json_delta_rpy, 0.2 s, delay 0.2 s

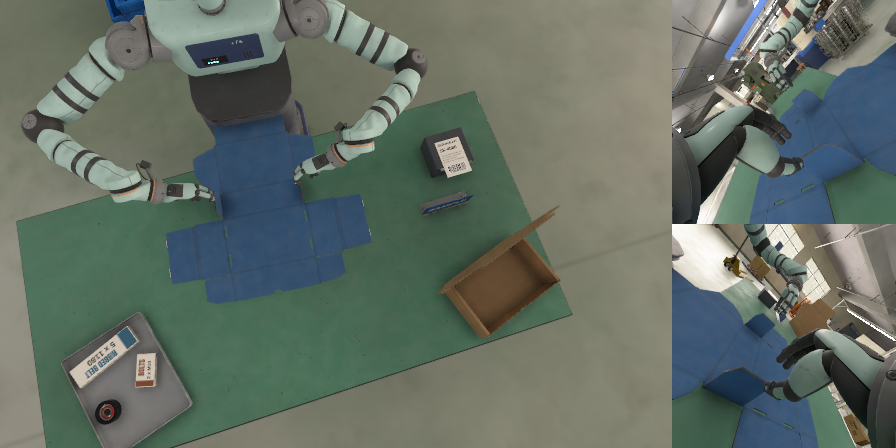R 463 -147 127, 8 34 -94, 19 92 34, 30, tips 13 18 104, 18 60 105, 4 60 105. L 461 139 127, 8 -33 -94, -19 92 -34, 30, tips 12 -18 104, 18 -61 105, 4 -61 105. Base. Camera 891 132 1259, -24 5 -97, 21 98 0

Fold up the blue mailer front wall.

{"right": {"position": {"x": -0.5, "y": 1.0, "z": -0.8}, "rotation": {"roll": -1.2, "pitch": -0.7, "yaw": 0.5}}, "left": {"position": {"x": 9.0, "y": 3.0, "z": -1.7}, "rotation": {"roll": 0.5, "pitch": 0.2, "yaw": 1.8}}}
